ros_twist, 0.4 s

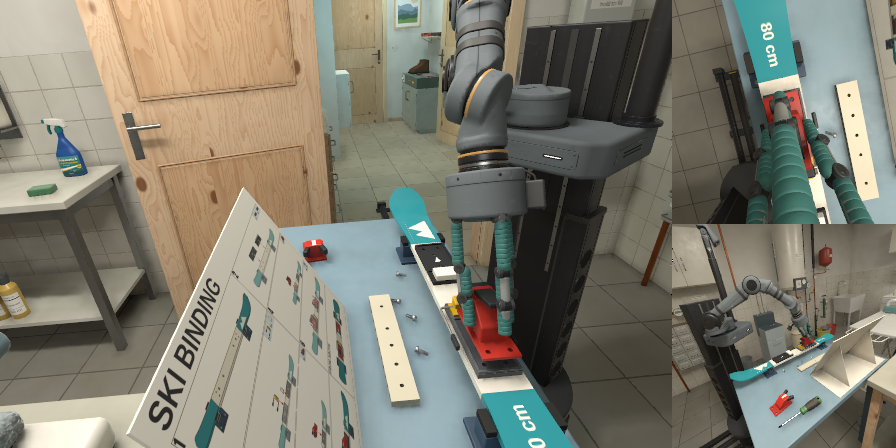R 571 260 115, 22 35 -91, 97 -7 21, 47. Base. Camera 960 476 471, -49 -75 -45, -81 58 -7

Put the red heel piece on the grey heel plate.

twist: {linear: {x: 0.001, y: -0.001, z: -0.010}, angular: {x: 0.00, y: 0.00, z: 0.00}}
gripper: {position: 0.035}
cmd_vel: {linear: {x: 0.000, y: 0.000}, angular: {z: 0.000}}
